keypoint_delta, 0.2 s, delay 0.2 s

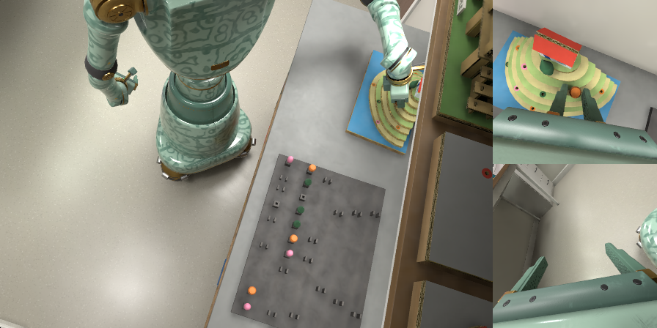R -356 1415 908, -11 53 84, 87 47 -18, 110. L 593 996 602, 48 88 -6, -15 2 -99, 27. Base. Camera 1945, 11 93 35, 99 -11 0

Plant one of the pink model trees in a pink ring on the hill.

L494484501501500500501500500 B500500500
